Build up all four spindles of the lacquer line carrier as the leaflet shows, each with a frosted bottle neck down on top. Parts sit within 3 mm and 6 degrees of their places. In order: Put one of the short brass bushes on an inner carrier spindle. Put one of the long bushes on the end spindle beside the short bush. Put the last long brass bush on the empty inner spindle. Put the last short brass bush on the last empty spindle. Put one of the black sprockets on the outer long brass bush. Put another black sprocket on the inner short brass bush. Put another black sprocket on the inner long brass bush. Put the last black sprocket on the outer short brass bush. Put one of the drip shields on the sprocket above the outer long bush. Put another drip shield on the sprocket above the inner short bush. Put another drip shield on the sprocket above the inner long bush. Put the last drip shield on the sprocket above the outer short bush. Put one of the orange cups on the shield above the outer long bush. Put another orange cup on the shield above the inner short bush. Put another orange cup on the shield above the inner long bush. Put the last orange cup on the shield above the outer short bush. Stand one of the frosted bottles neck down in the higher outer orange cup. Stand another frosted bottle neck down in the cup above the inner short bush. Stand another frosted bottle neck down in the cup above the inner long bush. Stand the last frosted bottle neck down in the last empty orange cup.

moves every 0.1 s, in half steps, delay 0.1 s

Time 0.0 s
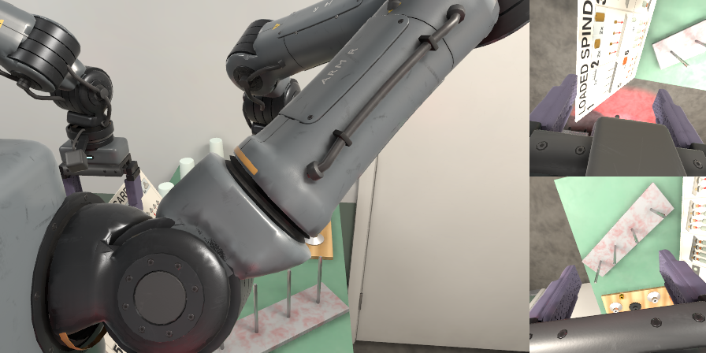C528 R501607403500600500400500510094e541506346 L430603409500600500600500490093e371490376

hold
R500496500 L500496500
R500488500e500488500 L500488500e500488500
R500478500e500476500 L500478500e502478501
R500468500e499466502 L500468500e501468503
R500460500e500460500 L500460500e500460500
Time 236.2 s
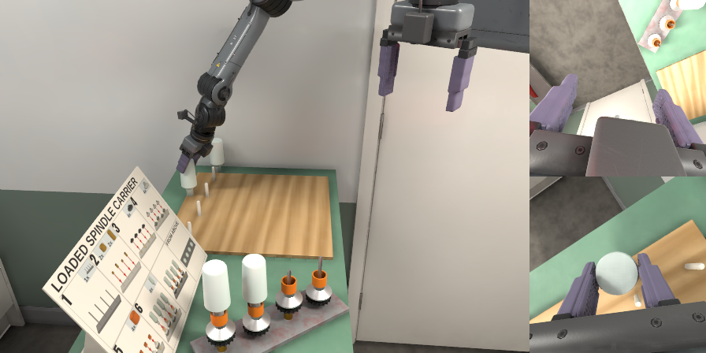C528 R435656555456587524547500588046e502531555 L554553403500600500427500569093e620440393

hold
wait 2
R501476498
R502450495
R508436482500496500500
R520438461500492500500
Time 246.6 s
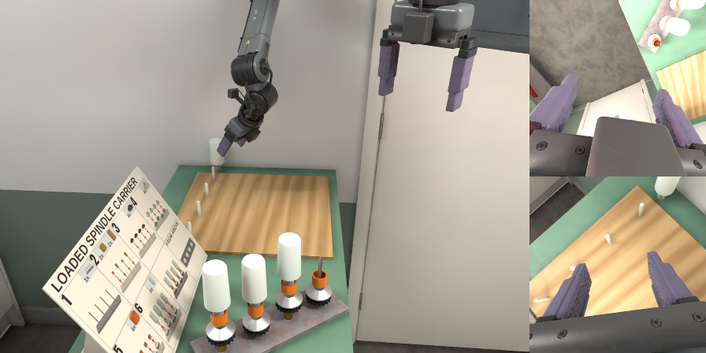C528 R470635547459581542568497573069e505516563 L554553403500600500427500569093e620440393

R473512591501536503500
R475512592501536503503
R473510591501536503500
R473510591501536503500
R474512589501534503500
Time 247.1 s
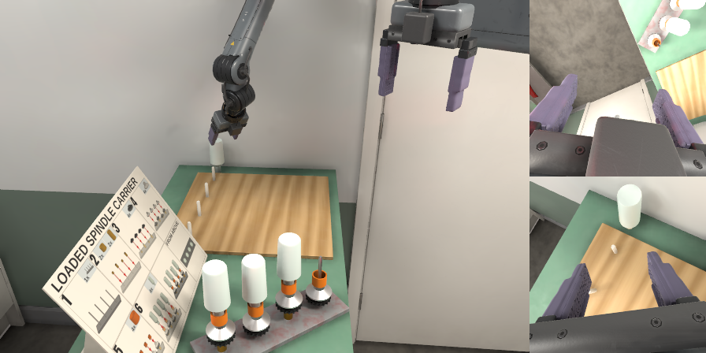C528 R461638575475579556591499542072e505517563 L554553403500600500427500569093e620440393

R476512583501532503500
R482510566501528503500
R486506546501520503500
R492504523500510500500
hold
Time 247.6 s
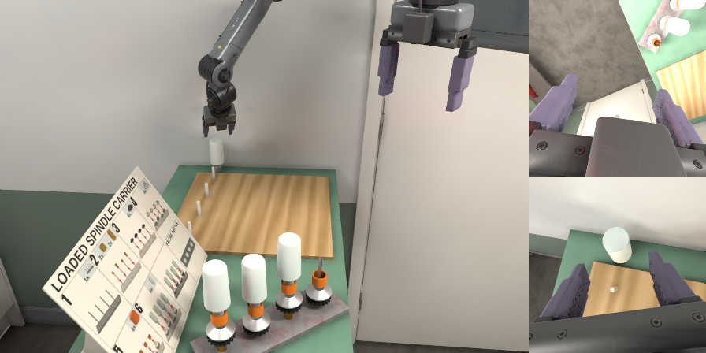C528 R457640588485579560597500524072e505522561 L554553403500600500427500569093e620440393

R500500500
hold
R499502502
R496518514
R493534525e494524484
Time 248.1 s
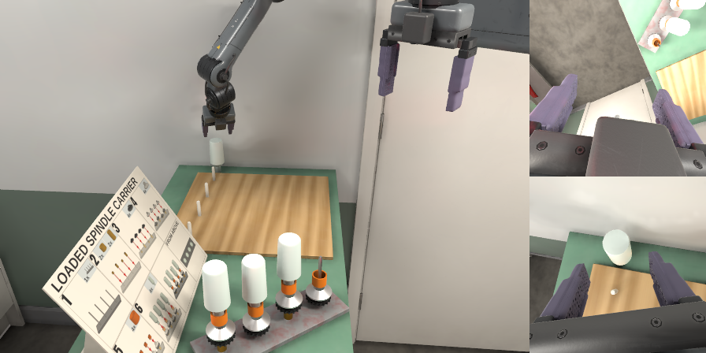C528 R457643590485579560597499525072e505523561 L554553403500600500427500569093e620440393

R493544532e496536481
R488546532e498542479
R494548539e501548478
R492544534e504548480
R494534528
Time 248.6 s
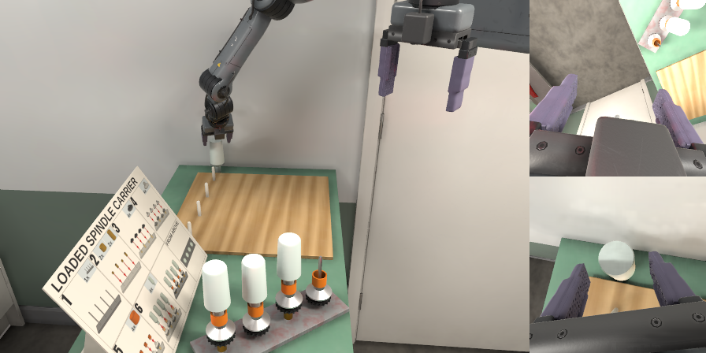C528 R454654599485579560597499525072e504536555 L554553403500600500427500569093e620440393

R496526520
R496514509
hold
R500500500
R499500502500500500462
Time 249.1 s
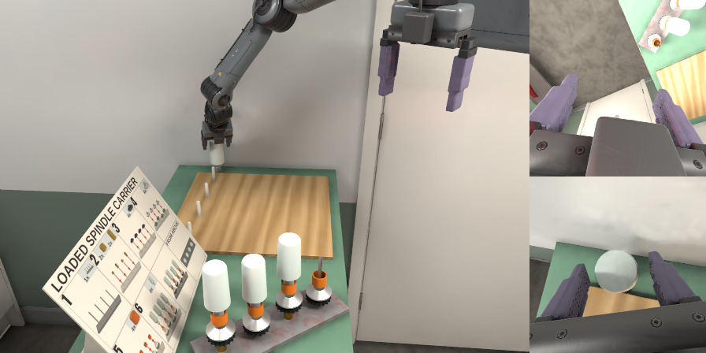C528 R454658601485579560597500525072e505540553 L554553403500600500427500569093e620440393

hold
hold
hold
hold
hold
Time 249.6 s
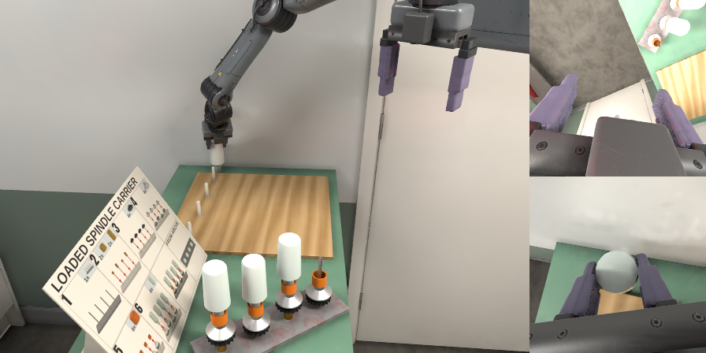C528 R454658601485579560597500525044e505541553 L554553403500600500427500569093e620440393

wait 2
R501476498
R502452495
R505436485499496502500
R513436466500490500500
R522448446500482500500
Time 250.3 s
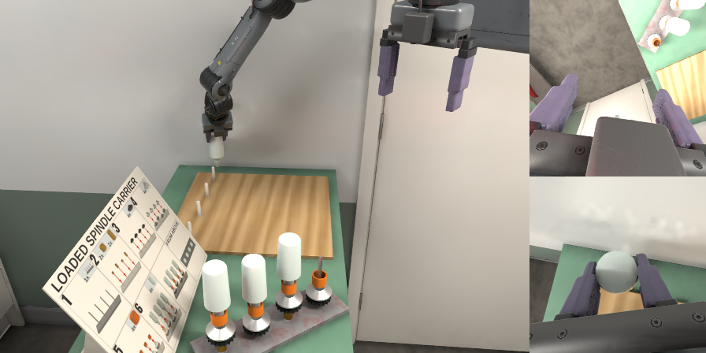C528 R455648599483579559596500527044e505526560 L554553403500600500427500569093e620440393

R526464431500476500500
R533476421500476500500
R532480418500478500500
R523486438500476500500
R515492456501470498500
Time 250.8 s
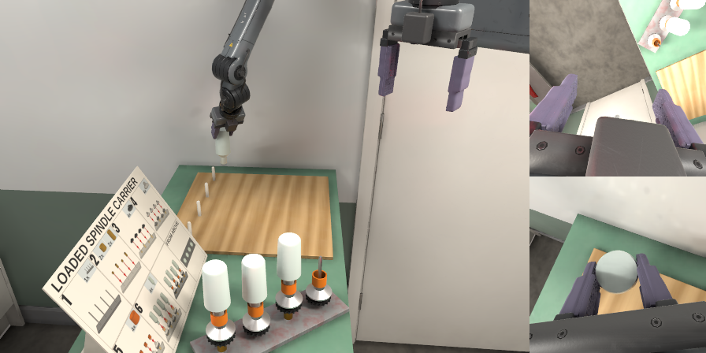C528 R463639579471579554588501547044e506514565 L554553403500600500427500569093e620440393

R519492447501468498500
R527488424500466500500
R533488410499466502500
R536486409500466500500
R536486409500464500500
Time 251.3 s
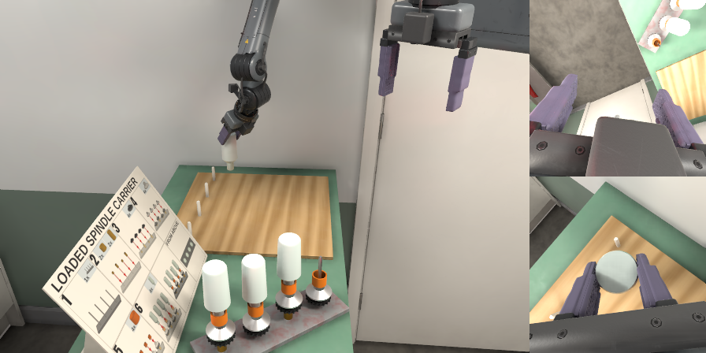C528 R470636560456579543569500572044e507511566 L554553403500600500427500569093e620440393

R537486407500464500500
R537486407500464500500
R536486404500464500500
R538486405500464500500
R538486405498464499500
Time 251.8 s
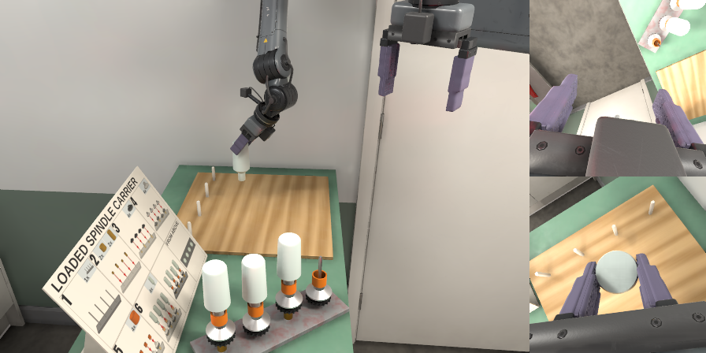C528 R480632534444579525541499591044e507512565 L554553403500600500427500569093e620440393

R538486405498464499500
R538486405500464500500
R539486401499464502500
R539484401499464502500
R538484405500464500500
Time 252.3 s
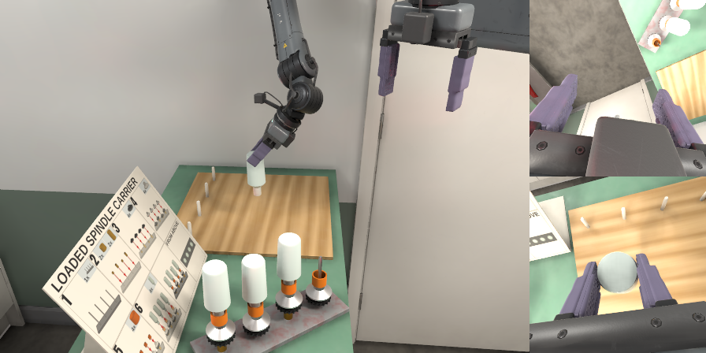C528 R492628507439579505508500600044e506521564 L554553403500600500427500569093e620440393

R536484404500464500500
R536484404499464502500e489570460
R538484403499464502500
R536484404499464502500
R538486405500464500500
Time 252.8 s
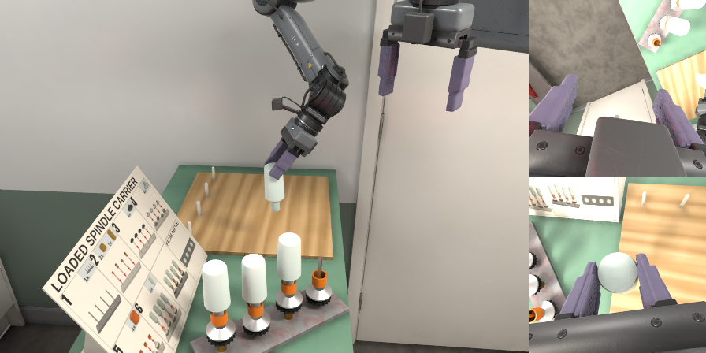C528 R503624481441579484474500597044e504539553 L554553403500600500427500569093e620440393

R539486406499464502500
R542484405499464502500
R545484404500464500500
R541484407500464500500
R545486408500464500500
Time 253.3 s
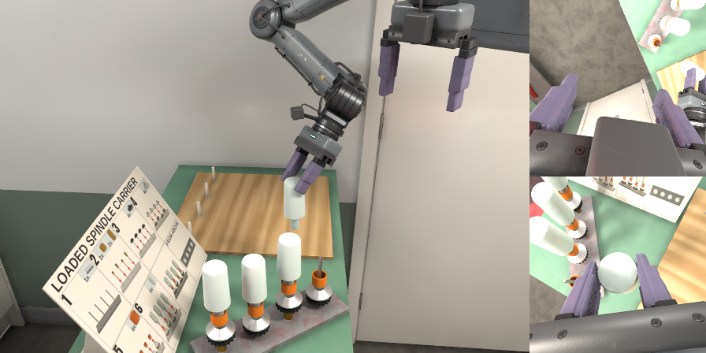C528 R515620452450579464440499580044e503548542 L554553403500600500427500569093e620440393

R545486413499466497500e514524498
R537488427499470497500e522530501
R529496445500476500500e521534496
R522510460500484500500e514528489
R514518473500490500500e506518485
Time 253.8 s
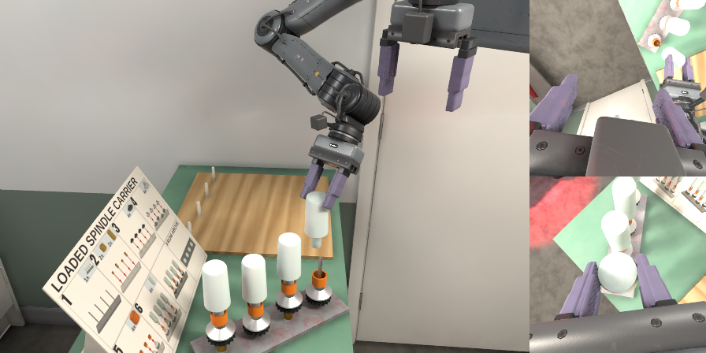C528 R524618435460579453423499564044e507556539 L554553403500600500427500569093e620440393

R506514487498494499500e501508492
R502506496e500502500
Re502502501
hold
R502498501503500499500
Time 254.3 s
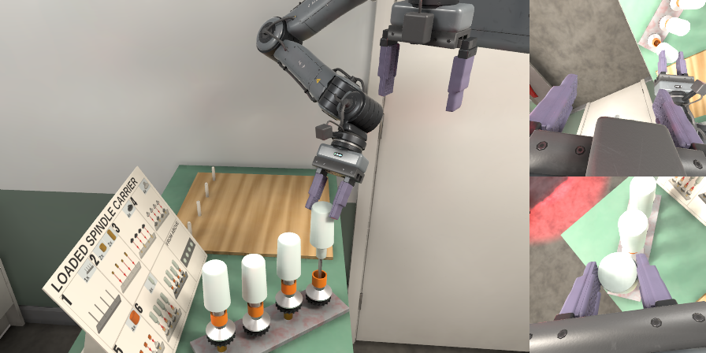C528 R525620432462578451421500561044e507557538 L554553403500600500427500569093e620440393

R501494503
R501490503
R499488502
hold
R500502500
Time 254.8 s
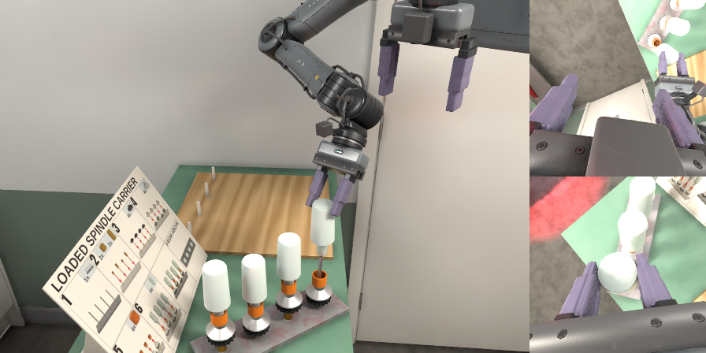C528 R525618432463579452421500561044e509558540 L554553403500600500427500569093e620440393

R500508500
R498510499
R498510499
R500510500
R500500500
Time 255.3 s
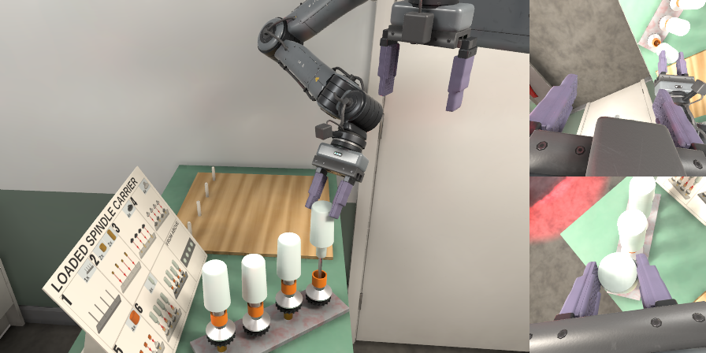C528 R525620432462579452421500561044e508558539 L554553403500600500427500569093e620440393

hold
hold
hold
hold
hold
R502486501
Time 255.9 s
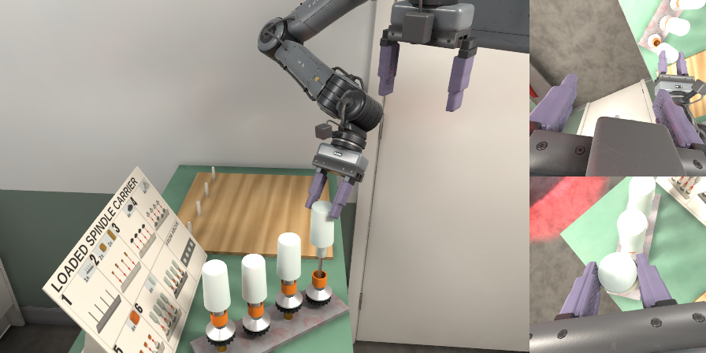C528 R525620432462579452421500561044e508558539 L554553403500600500427500569093e620440393

R502476501
R499482502
hold
hold
hold
R498502499
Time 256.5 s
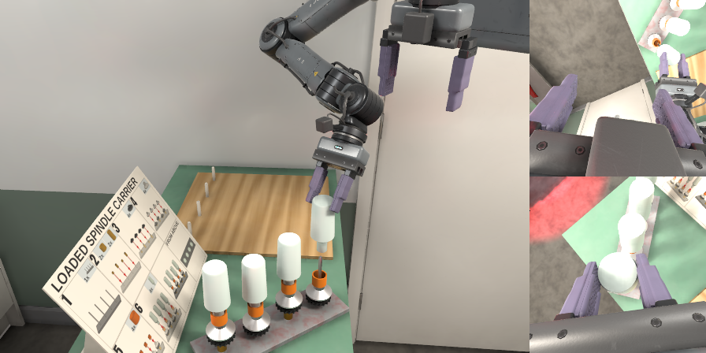C528 R525617432462579452421500561044e509558540 L554553403500600500427500569093e620440393

R500506500
R500510500
R500510500
R498510499
R500510500
